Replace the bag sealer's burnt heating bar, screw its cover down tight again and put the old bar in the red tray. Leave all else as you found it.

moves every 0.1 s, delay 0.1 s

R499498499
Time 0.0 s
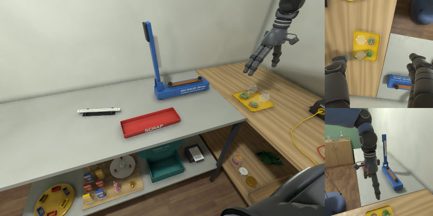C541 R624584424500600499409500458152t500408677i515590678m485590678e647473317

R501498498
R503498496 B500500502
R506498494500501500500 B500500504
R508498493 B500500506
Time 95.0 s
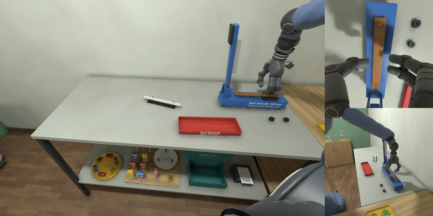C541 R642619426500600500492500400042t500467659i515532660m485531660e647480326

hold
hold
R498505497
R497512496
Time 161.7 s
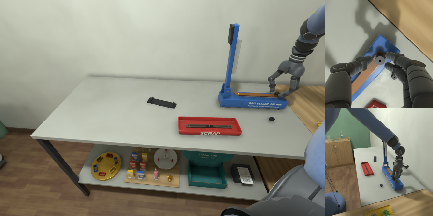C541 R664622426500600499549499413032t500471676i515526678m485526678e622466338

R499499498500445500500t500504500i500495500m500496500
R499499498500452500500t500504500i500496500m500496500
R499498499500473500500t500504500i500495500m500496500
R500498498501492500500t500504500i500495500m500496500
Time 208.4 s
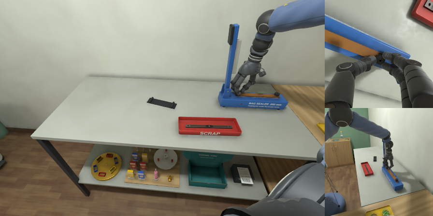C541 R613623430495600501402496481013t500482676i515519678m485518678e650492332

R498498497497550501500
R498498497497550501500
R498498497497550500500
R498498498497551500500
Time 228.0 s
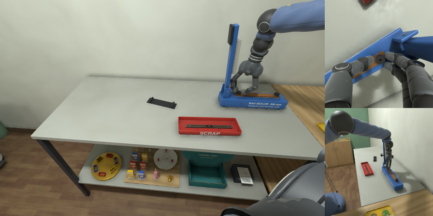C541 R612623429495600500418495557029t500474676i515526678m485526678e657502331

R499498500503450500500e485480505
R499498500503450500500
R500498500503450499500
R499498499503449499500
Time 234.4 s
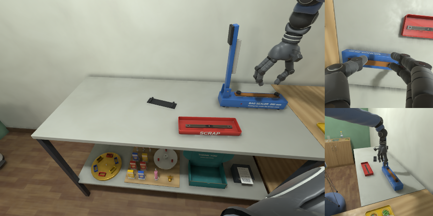C540 R628593407499600501400499502059t500459677i515540678m485541678e659479304

hold
hold
hold
hold
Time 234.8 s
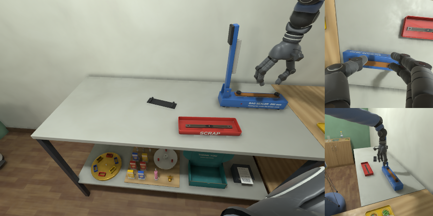C541 R628593406500600500400500502059t500459677i515540678m485541678e658476303

hold
hold
hold
hold
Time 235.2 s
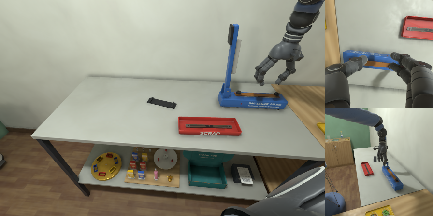C540 R628592406500600500400500502059t500459677i515540678m485541678e658476303

hold
hold
hold
hold
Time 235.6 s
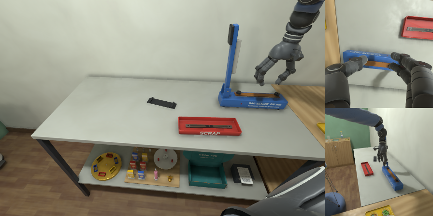C540 R628593406500600500400500502059t500459677i515540678m485541678e658476303

done
